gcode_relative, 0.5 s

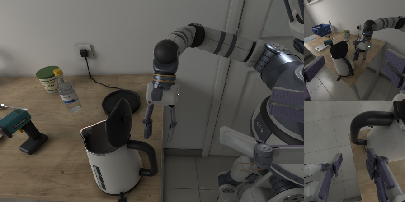R 401 66 151, 11 49 -86, 98 -21 0, 54. L 257 222 384, 66 -70 -29, -75 -64 -16, 120. Camera 369 411 576, 10 -75 -65, -100 -7 -7

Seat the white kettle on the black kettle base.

T1 G91 G1 X4.2 Y17.0 Z-13.8 A0.3 B0.0 C0.0 S54.3
